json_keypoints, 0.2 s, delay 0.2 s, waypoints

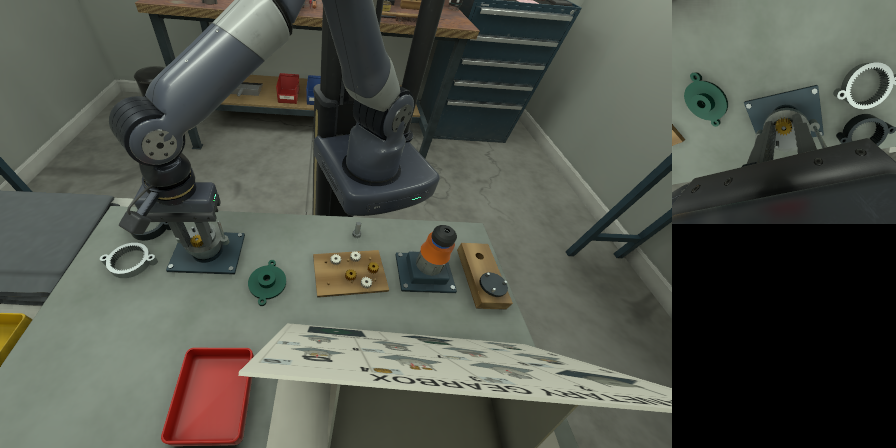R 234 -455 68, 0 0 -100, -30 -95 0, 27. Base. Camera 639 -370 522, -60 29 -75, 36 93 7
{"arm": {"points": [233.8, -455.6, 188.1, 241.0, -432.9, 68.1, 227.0, -477.9, 68.0]}, "base": [0.0, 0.0, 0.000]}

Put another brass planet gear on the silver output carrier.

{"arm": {"points": [233.6, -455.2, 199.6, 240.8, -432.5, 79.6, 226.8, -477.6, 79.6]}, "base": [0.0, 0.1, 0.000]}
